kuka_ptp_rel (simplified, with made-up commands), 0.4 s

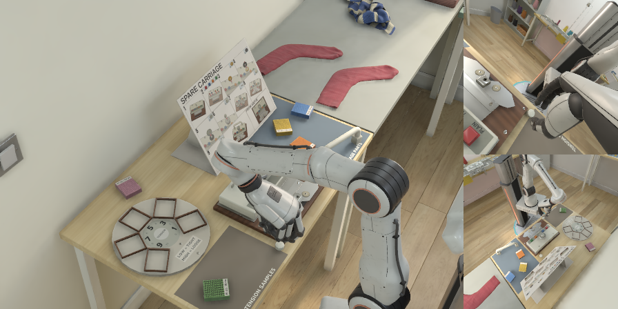R joints 28 6 111 -52 122 122, 332 -209 75, 0 0 -100, -98 17 0, 32, tips 21 40 176, 34 93 178, 9 94 178, -14 57 94, -30 55 85. Torso joints 331. Base. Camera 277 847 1391, 12 -71 -70, -98 -19 1

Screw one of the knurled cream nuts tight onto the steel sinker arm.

PTP_REL {A1 -0.26, A2 0.29, A3 0.28, A4 0.81, A5 -0.71, A6 1.62}
GRIP(32.8)
